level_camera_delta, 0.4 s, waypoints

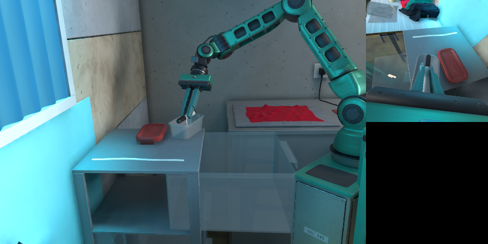R -3 332 1150, -31 76 -57, -88 0 47, 16. Camera 626, -1 30 95, 100 5 0

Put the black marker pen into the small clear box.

R499549501500500500484
